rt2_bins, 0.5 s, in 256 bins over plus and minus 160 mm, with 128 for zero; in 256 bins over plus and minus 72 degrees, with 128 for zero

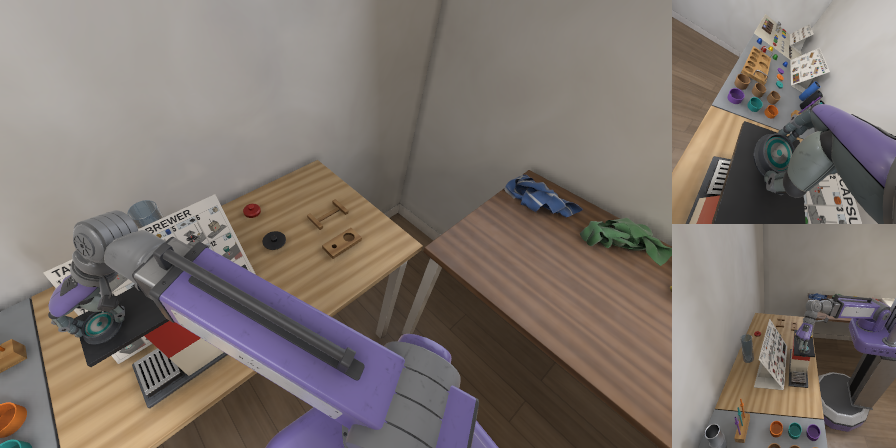R 491 364 308, 0 0 -100, 26 97 0, 53, tips 15 13 122, 24 81 123, 7 81 123, -8 28 64, -17 31 56. Base. Camera 21 129 894, 55 -36 -75, -55 -84 0

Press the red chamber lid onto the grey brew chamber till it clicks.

0 143 112 150 128 128 122 71 128 121 128 128 135 128 128 135 128 129 129 133 127 128 134 128 128 128
